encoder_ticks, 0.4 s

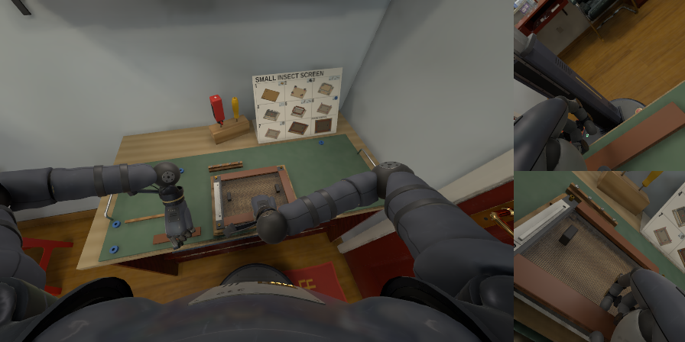R joints 61 21 -108 127 15 -94 101, 343 -7 864, 0 -3 -100, 98 18 0, 15, tips 16 26 107, 17 66 108, 6 45 63, -10 43 56, -22 42 51. L joints 72 58 -107 114 102 -79 -117, 287 250 858, 0 0 -100, 98 19 0, 24, tips 16 -19 106, 17 -74 108, 6 -43 74, -10 -40 66, -22 -39 60. Torso joints 755. Base. Head 0 55. Camera 122 0 1456, 57 0 -82, 0 -100 0
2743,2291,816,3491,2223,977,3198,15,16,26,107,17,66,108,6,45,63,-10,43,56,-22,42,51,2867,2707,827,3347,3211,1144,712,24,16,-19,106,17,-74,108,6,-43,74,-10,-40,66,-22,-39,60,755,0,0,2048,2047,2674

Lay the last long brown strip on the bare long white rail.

2735,2291,813,3490,2214,973,3204,0,16,30,105,19,58,104,6,45,63,-10,44,56,-22,42,50,2867,2707,827,3347,3211,1144,712,24,17,-19,107,17,-75,108,6,-43,74,-10,-40,66,-21,-39,60,755,0,0,2048,2047,2674
